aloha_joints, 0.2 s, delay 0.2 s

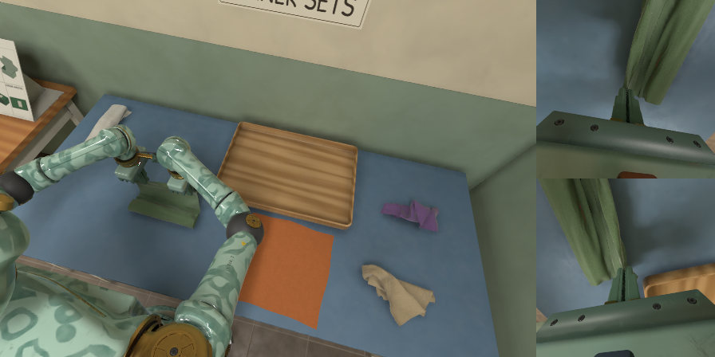R joints 71 9 -68 80 103 -125 16, 513 -21 74, 0 -1 -100, 100 0 0, 2. L joints 64 27 -59 94 105 -129 11, 511 142 75, 2 -1 -100, -100 -1 -2, 2. Torso joints 287. Base. Camera 136 -342 874, 53 8 -85, 24 -97 5
[1.114, 0.469, -1.021, 1.645, 1.827, -2.252, 0.201, 0.02, 1.246, 0.154, -1.194, 1.392, 1.793, -2.174, 0.286, 0.02, 0.287, 0.000, 0.000, 0.000]

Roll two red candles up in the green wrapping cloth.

[1.117, 0.551, -1.063, 1.856, 1.854, -2.263, 0.336, 0.00, 1.262, 0.226, -1.248, 1.622, 1.821, -2.199, 0.462, 0.04, 0.287, 0.000, 0.000, 0.000]
